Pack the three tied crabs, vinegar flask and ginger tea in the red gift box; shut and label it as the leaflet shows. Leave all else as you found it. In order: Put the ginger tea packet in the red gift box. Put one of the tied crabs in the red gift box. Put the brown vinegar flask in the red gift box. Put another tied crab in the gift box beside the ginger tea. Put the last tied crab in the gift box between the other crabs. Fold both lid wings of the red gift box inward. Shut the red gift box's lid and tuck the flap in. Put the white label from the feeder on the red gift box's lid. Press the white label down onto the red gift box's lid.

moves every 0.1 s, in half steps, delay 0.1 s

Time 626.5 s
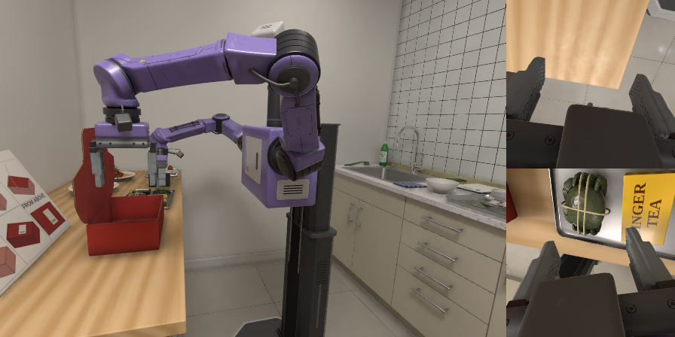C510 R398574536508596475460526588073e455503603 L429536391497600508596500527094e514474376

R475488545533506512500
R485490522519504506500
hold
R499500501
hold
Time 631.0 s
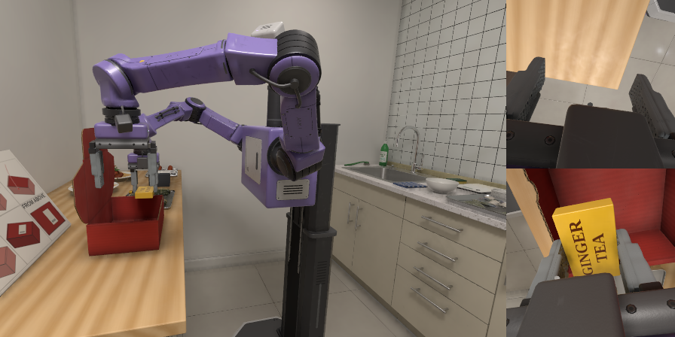C510 R406563472500600501403500474054e431490550 L429536391498600508596500528094e514474376

hold
hold
hold
hold
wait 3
R499522501
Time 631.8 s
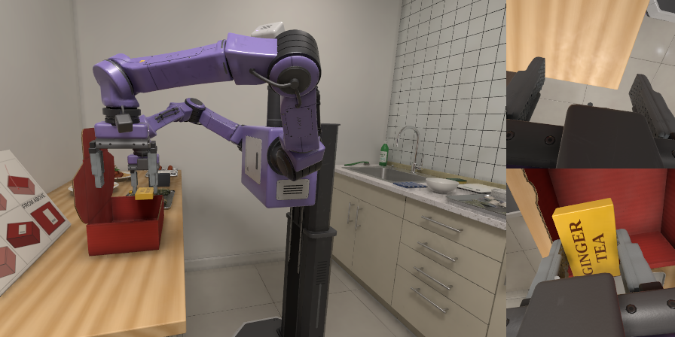C510 R406564472500600500403500474054e431490550 L430536391498600508596500528094e514474376

R499548501
R500578500
R499592501e480542492
R499592501e481544494
R500580503e484540493
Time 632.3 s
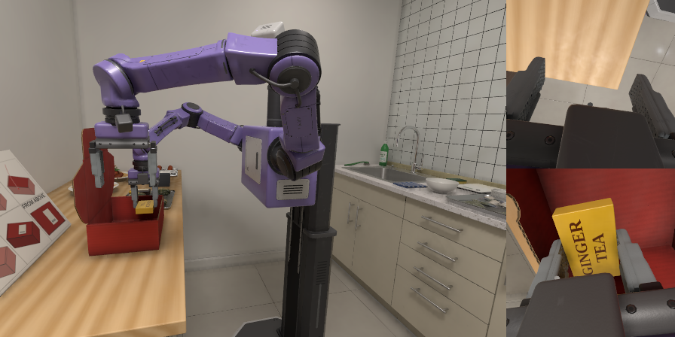C510 R406578472500600500403500474054e428495549 L429536391498600508596500528094e514474376

R501562501e490530493
R501546501
R500526500
hold
hold
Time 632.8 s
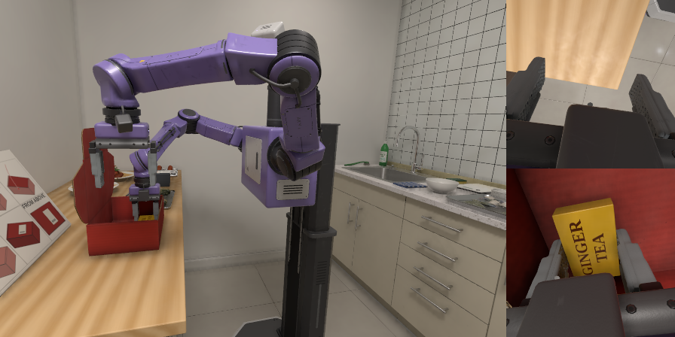C510 R406590472500600500403500474054e426502547 L430536391498600508596500528094e514474376

hold
R500498500500500500509
hold
R500500500
hold
R501486501
R501458501
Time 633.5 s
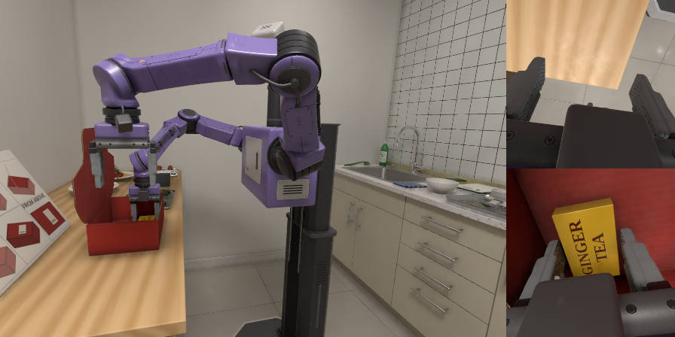C510 R406590472500600500403500474063e425502547 L430536391498600508596500528094e514474376

R500424500
R501398499e518456516
R493392510e519458526
R481402532499500499500e518466542
R464430559497500497504e516482559
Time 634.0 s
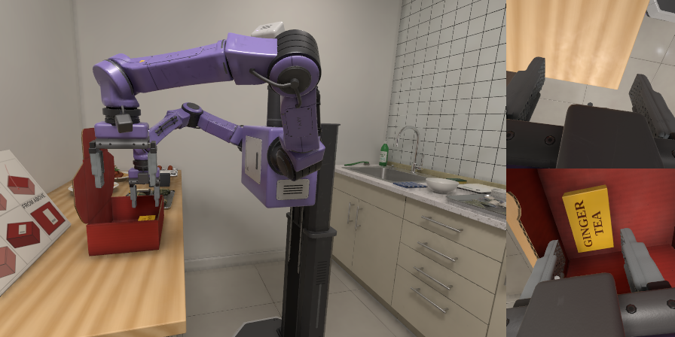C510 R406576472500600500403500474063e429494550 L430536391498600508596500528094e514474376

R449464587496500496500e513502577
R441488604496500496506e510518583
R439498610497498497500e514524584
R440498611496498499500e518524580
R443496611e521524574
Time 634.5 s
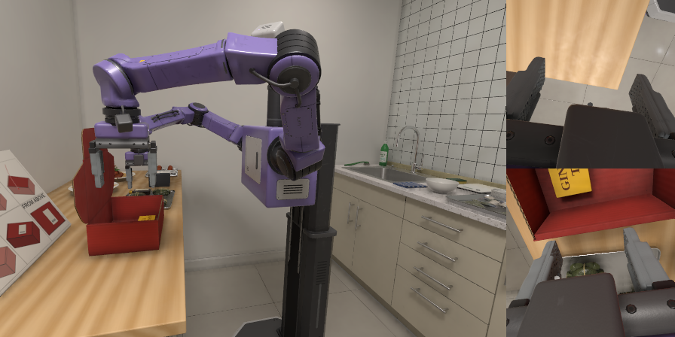C510 R394564492502600496404501473069e432494567 L429536391498600508596500528094e514474376

R445494612496500499504e524524571
R446496614496500499500e523526563
R446498614494498500500e523524554
R446500614e523526549
R446504611497500500504e520526540
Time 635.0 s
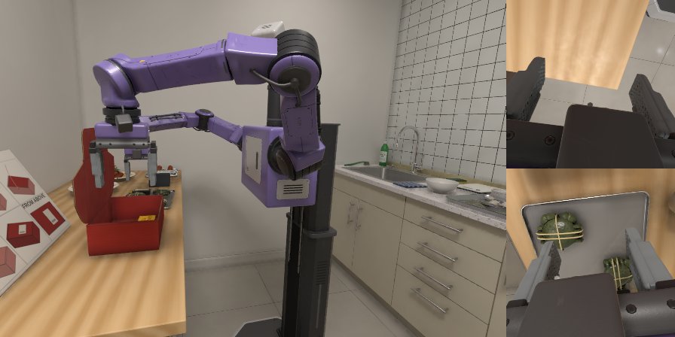C510 R381563519503600492404501472073e437500583 L430536391498600508596500528094e514474376

R446510611496500499500e512528531
R447518609496500499500
R449528605496500499500
R460538583
R475548553
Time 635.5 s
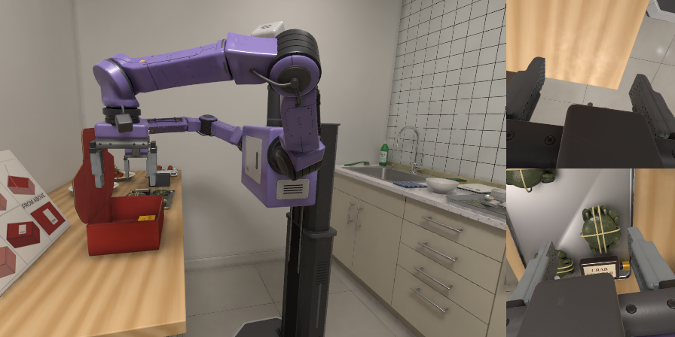C510 R369566545504599488404501472077e441507591 L430536391498600508596500528094e514474376

R488542524501500501503
R496524507
hold
R501500499499500501500
hold
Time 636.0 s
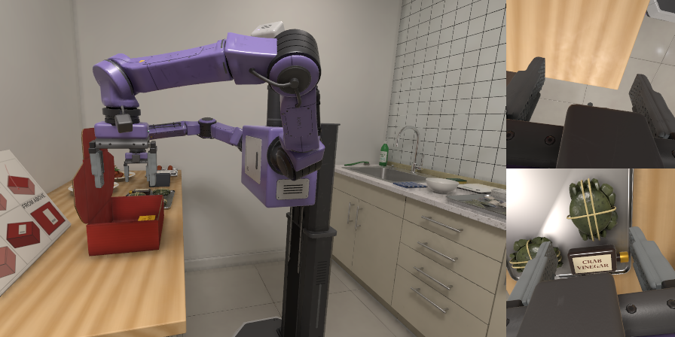C510 R365573552504599488404500472080e440510591 L429536391498600508596500528094e514474376

hold
hold
hold
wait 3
R501500499
hold
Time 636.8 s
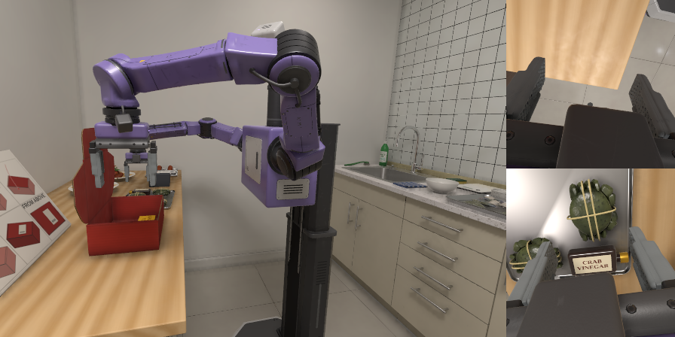C510 R365573552503599487404500472080e440510591 L430536391498600508596500528094e514474376

hold
hold
R500518489500498500500
R499540477
R500562473
R501570476e485528489
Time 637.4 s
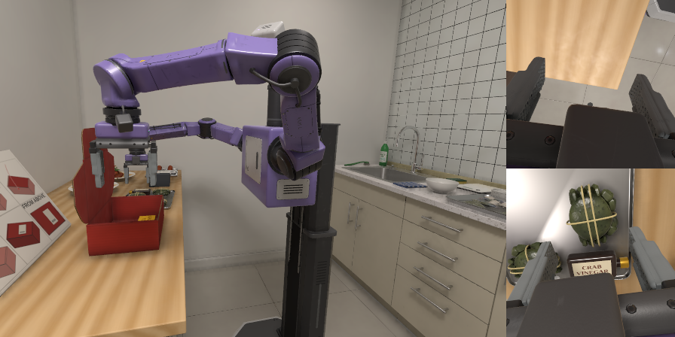C510 R366577550504599487404500471080e439510590 L430536391498600508596500528094e514474376

R501564484e487526491
R503550491
R501528496
hold
hold
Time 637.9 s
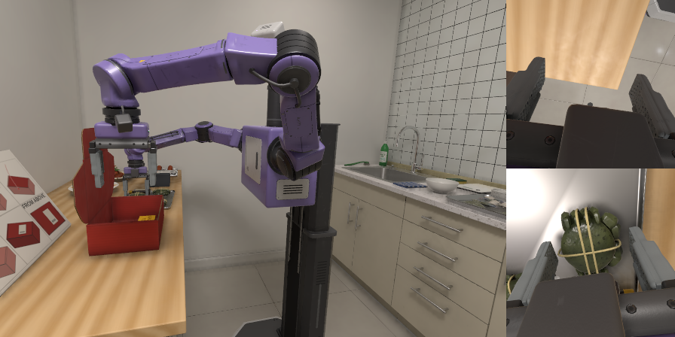C510 R366590546504599487404500471080e437515588 L429536391498600508596500528094e514474376

hold
R500498500500500500479
hold
hold
hold
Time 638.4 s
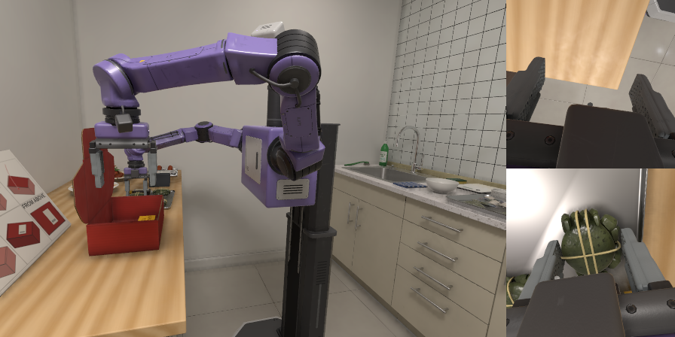C510 R366590546504599487404500471063e437515588 L430536391498600508596500528094e514474376

R501500501
hold
R500500500500500500496
R500500500
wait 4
R500472500
R501442499
R508412486500508497500
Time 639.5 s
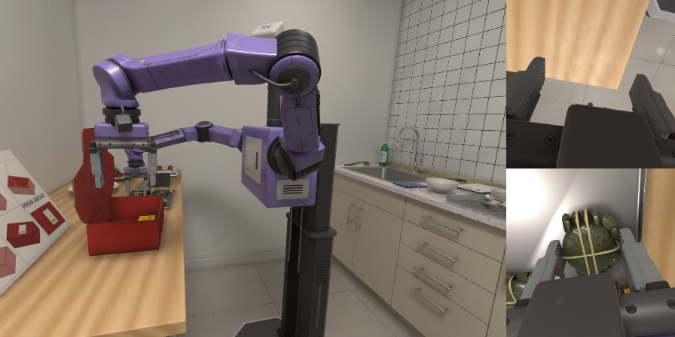C510 R366587546504599487404500471061e437514589 L429536391498600508596500528094e514474376

R519404465498518493500
R534414434497536489500
R546436409497550486500e501466487
R553454393498556485500e496470480
R554462386498558485500
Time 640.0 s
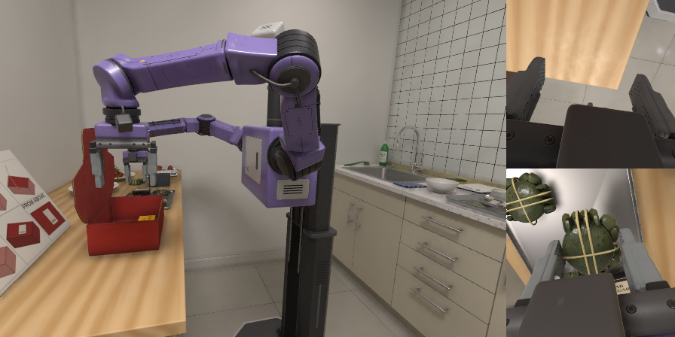C510 R372569533507599484400506496061e439506588 L430536391498600508596500528094e514474376

R551466384497558486500
R550472382497558489500
R545480381500556492500e486462451
R544486380501554490500e484464441
R540490378501552493500e482464428
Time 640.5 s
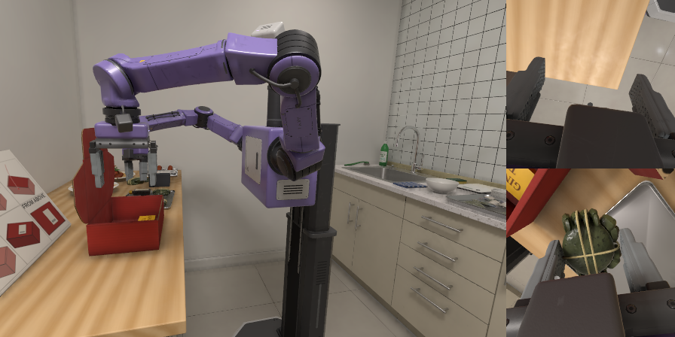C510 R384562506507598480410515541061e436497579 L430536391498600508596500528094e514474376

R537494378503550494500e484464420
R535498377504548496500e487464408
R534502376504548496500e491466398
R531504376506548497500e495472391
R530506377507548498500e500478385
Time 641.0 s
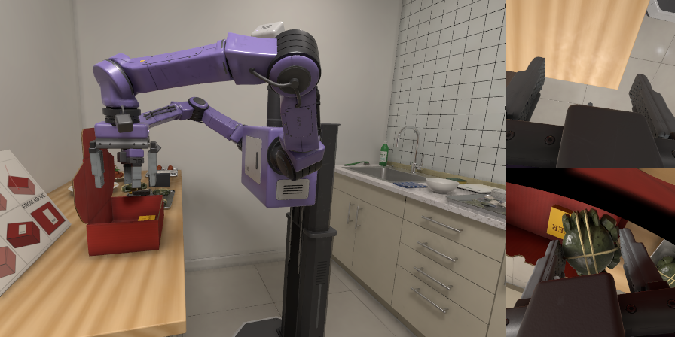C510 R392562477504598482434517573061e433488559 L430536391498600508596500528094e514474376

R528506376506546500500e507486381
R525504376504546501500e516492378
R520498379504544504500e523498379
R513494386504540507500
R500496412503526511500
